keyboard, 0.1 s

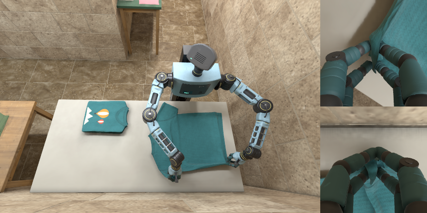R 129 1109 -37, 0 87 -49, -100 -1 -1, 0, tips 19 0 130, 19 7 133, -19 9 133, -19 -9 133. L 565 1168 67, -28 94 -20, -59 0 81, 0, tips 19 5 132, 19 -9 132, -19 -8 133, -19 8 133. Base. Camera 1226, 3 91 40, 100 -3 0

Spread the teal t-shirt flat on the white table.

R> r5 w6 i1 L> d1 r2 w2 e1
